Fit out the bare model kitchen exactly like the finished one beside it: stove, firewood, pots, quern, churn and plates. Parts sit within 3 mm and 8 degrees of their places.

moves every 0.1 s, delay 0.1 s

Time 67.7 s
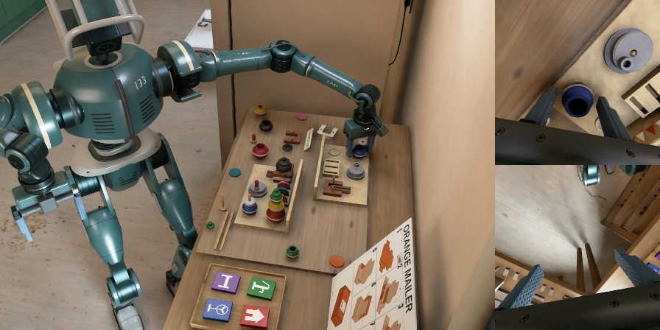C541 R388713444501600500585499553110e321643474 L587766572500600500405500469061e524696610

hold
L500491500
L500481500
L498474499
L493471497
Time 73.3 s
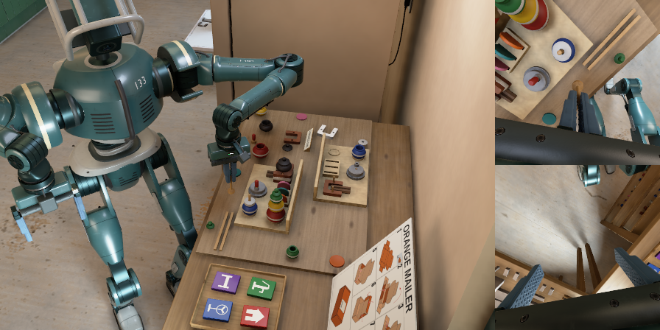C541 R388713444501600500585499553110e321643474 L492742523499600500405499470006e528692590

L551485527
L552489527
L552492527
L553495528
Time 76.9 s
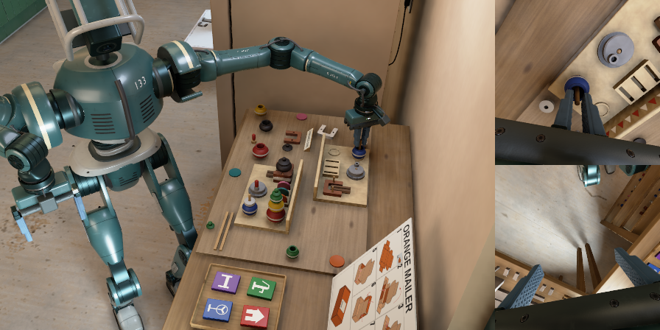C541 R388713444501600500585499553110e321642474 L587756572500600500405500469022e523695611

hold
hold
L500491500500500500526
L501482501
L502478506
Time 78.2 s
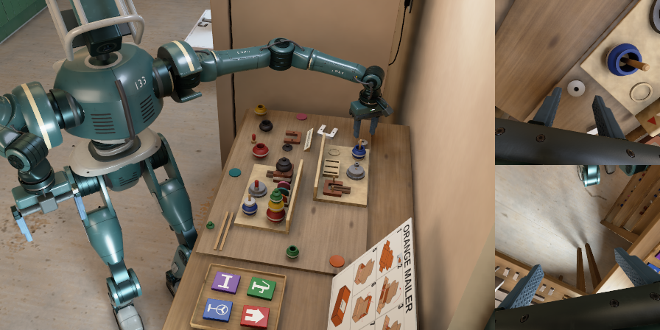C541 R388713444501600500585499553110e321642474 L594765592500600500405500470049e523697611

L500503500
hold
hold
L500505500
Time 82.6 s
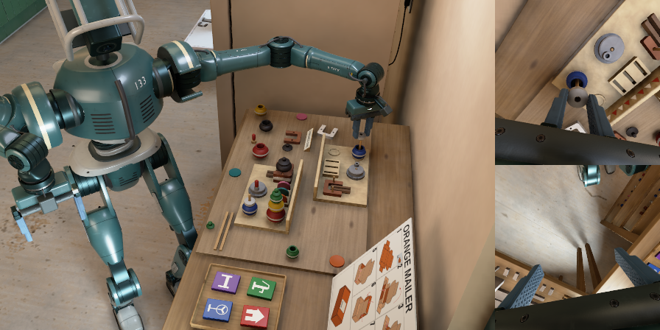C541 R388713444501600500585499553110e321642474 L587750572499600499405499469030e523694611

L500513500
L500516500e500499501
L500518500
L500515500
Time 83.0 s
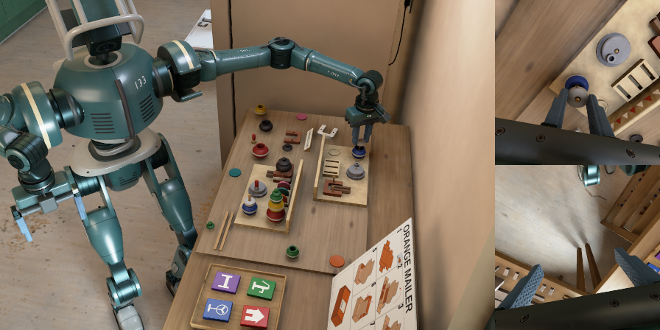C541 R388713444501600500585499553110e321642474 L587757572499600500405499469030e523694611

L500512500
L500506500
hold
hold
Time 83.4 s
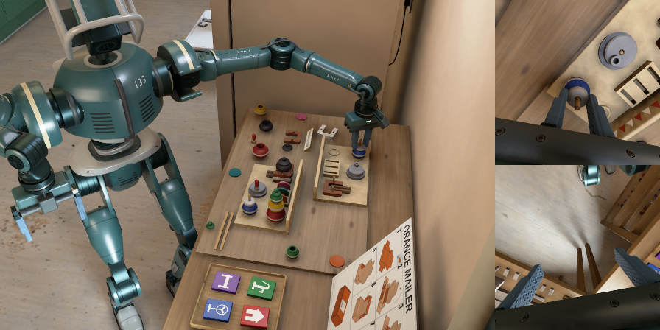C541 R388713444501600500585499553110e321642474 L587759572500600499405500469030e523695611

L500501500500500500517
hold
hold
hold
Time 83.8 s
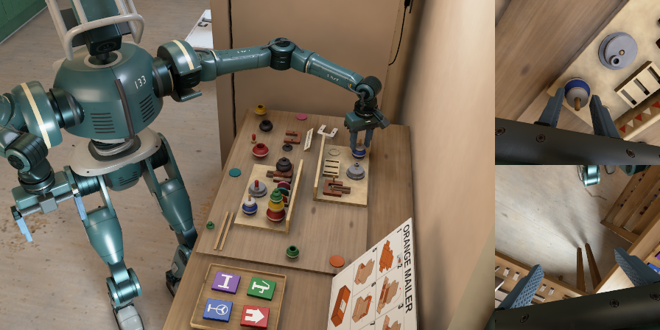C541 R388713444501600500585499553110e321642474 L587759572500600499405500469047e523695611

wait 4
L500499500
hold
hold
hold
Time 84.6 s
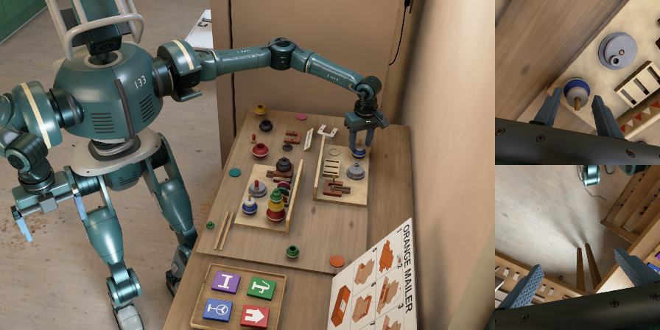C541 R388713444501600500585499553110e321642474 L587759572500600499405500469047e523695611

L500491500500500500509
L500482498499499500500
L497474488497498499500
L493470475495497498500
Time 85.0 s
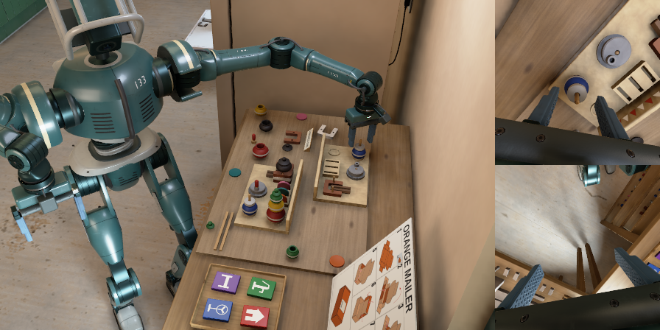C541 R388713444501600500585499553110e321642474 L586752570500600497405499467056e523694612

L489477459492495497500
L486488447489493496500
L484498442488492495500
L484504440488492494500
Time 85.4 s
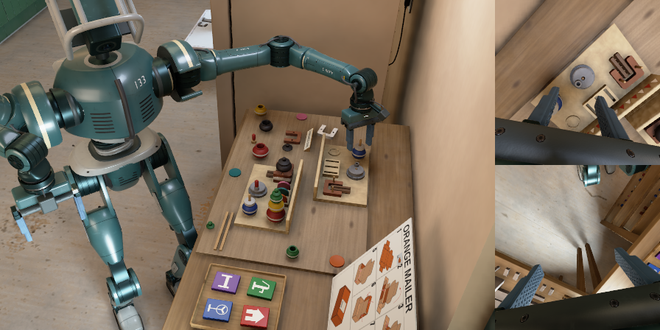C541 R388713444501600500585499553110e321642474 L580746548507598483409500458056e523694611

L484508441489492494500
Re500500501 L485510441488492494500e505501487
L485512441488492494500e505502484
L485512442489492493500e506503480
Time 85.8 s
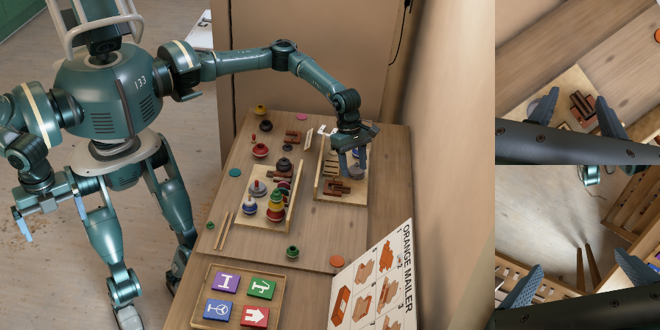C541 R388713444501600500585499553110e321642474 L572751519521592467416500446056e525695605

L485513443489492493500
L485513443489492492500
L485514444490492492500
L485514443490492492500
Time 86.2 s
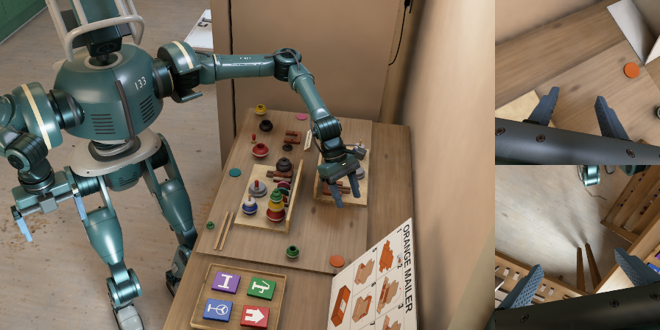C541 R388713444501600500585499553110e321642474 L566756497534584457422500438056e527698592

L486515445490492492500
L486515446490492492500
L488514450491493492500
L490513458493493493500
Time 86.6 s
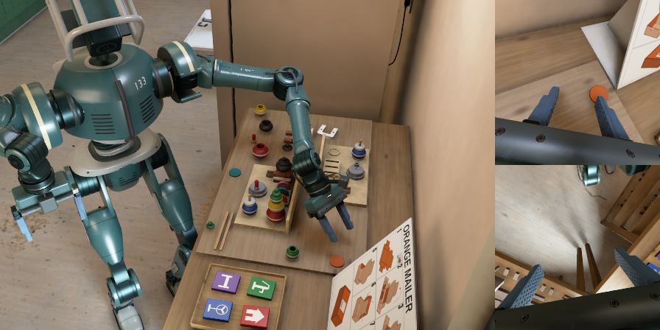C541 R388713444501600500585499553110e321642474 L559763471550571450430500429056e526704573

L493512470495495495500
L496509482497497496500
L499505492
hold
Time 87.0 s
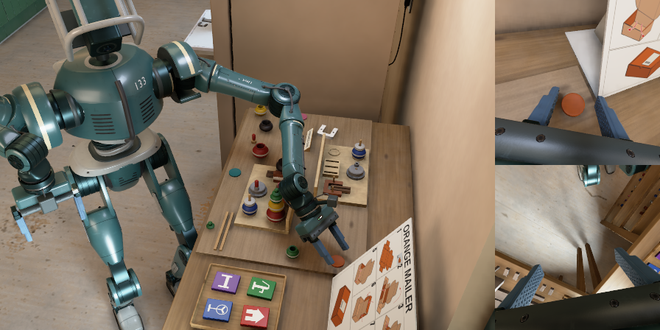C541 R388713444501600500585499553110e321642474 L557766464555567450433500426056e523709564

hold
L500500501
L500501501
L500505502
L500509504e500500501
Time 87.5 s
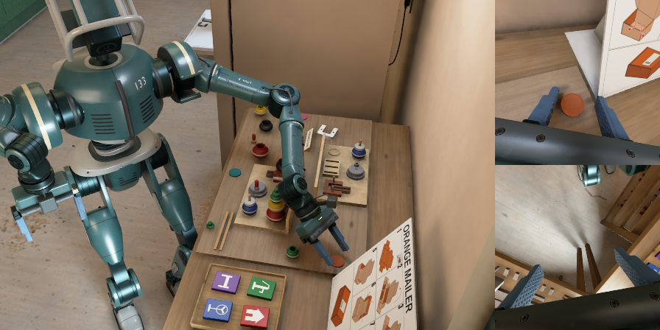C541 R388713444501600500585499553110e321642474 L557767465555567450432500426056e523710564

L500511503
L501510501
L500507501
hold
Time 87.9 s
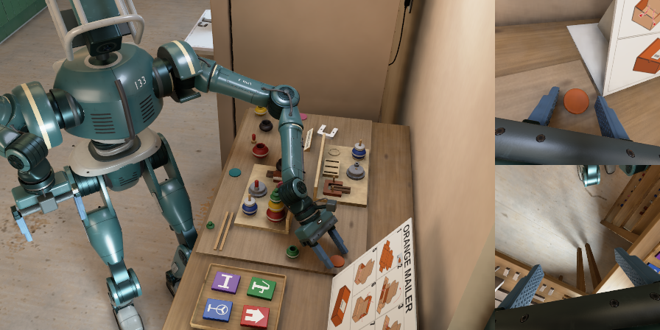C541 R388713444501600500585499553110e321642474 L557771466555567450432500426056e523710564

hold
L500500500500499500480
hold
hold
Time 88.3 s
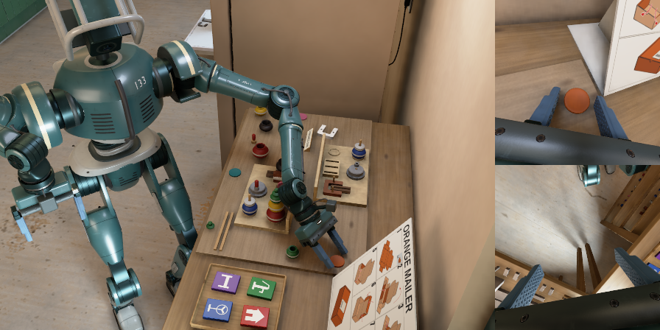C541 R388713444501600500585499553110e321642474 L557771466555567450433500426044e523711564

hold
L500500500500500500495
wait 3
L500491500
L498481500501500501500
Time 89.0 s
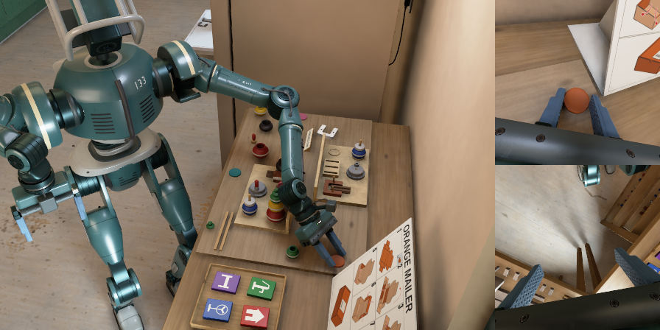C541 R388713444501600500585499553110e321642474 L557771466555567450433500426038e523710564

L488473503505498506500
L475472507509495511500
L463478510514492518500
L452488513517491523500
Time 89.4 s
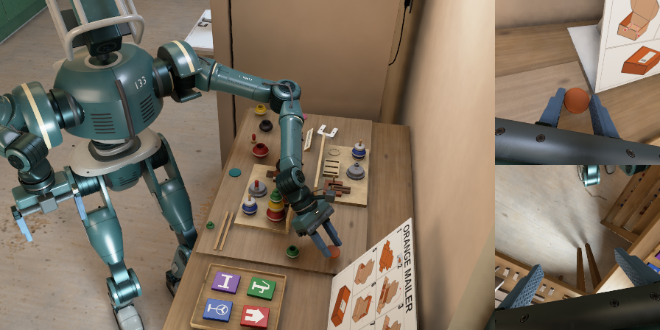C541 R388713444501600500585499553110e321642474 L548759469547580463439500421038e524703563

L446495514518490526500
L446500514518490527500
L446503513517490527500
L445504513516490527500e492502481
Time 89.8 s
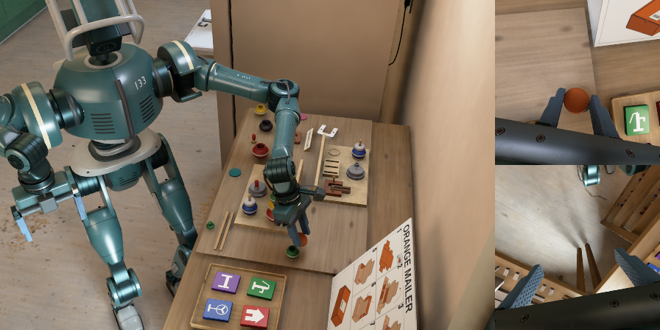C541 R388713444501600500585499553110e321642474 L527758474519597488449500414038e521701554

L443505513515490529500e493505486
L444504512513489529500e494510490
L445505511512489529500e494517495
L445506511510490530500
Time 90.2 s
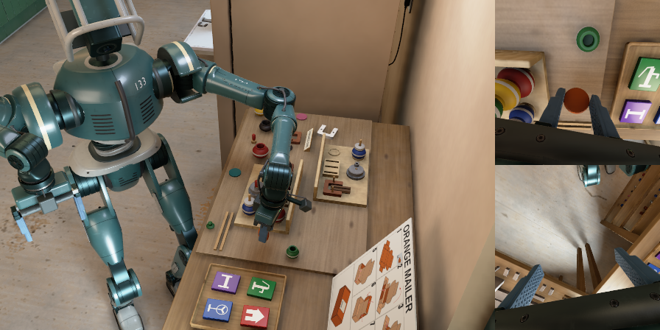C541 R388713444501600500585499553110e321642474 L500760480472595511466500406038e518705549

L448508510509491529500
L454509508507491525500
L468510505505494518500
L482510503502497511500
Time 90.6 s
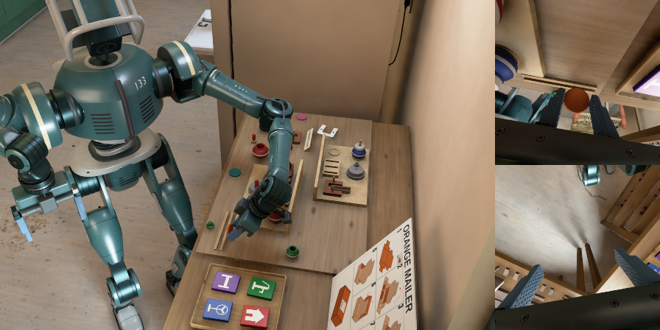C541 R388713444501600500585499553110e321642474 L482763484440579515477501403038e516715551

L492507501501498505500
hold
hold
L500500500
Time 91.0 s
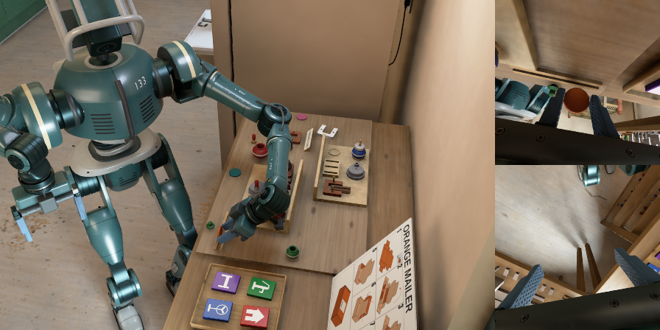C541 R388713444501600500585499553110e321642474 L479765484435574515479501402038e516717551

L500501499
L500504497
L500507495500499499500
L499509496
L499508498
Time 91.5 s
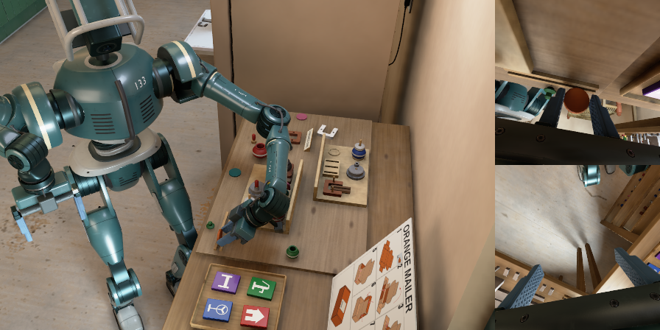C541 R388713444501600500585499553110e321642474 L478768483435575514480501402038e515718549

L500505499
hold
hold
L500501499499500500518
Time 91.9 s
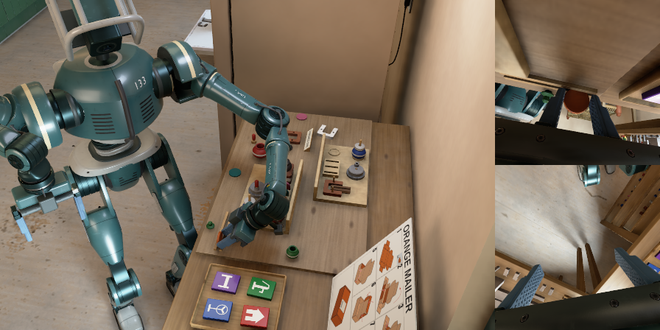C541 R388713444501600500585499553110e321642474 L478769483435575514480501402038e515719549

hold
hold
hold
hold
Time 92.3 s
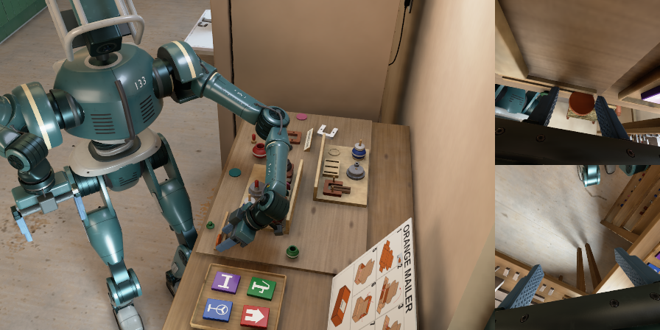C541 R388713444501600500585499553110e321642474 L478769482435575514480500402056e515719549

hold
L500492500
L500483501
L500477501500501499500
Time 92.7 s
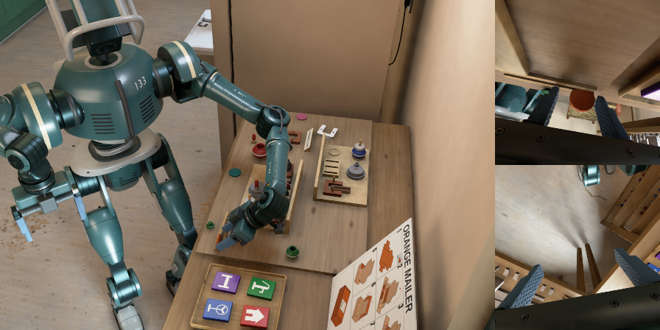C541 R388713444501600500585499553110e321642474 L478764483435575514480500402056e515717550

L500476501500504498500
L500483502499512495500
L500491503497521491500
L500496503495526489500
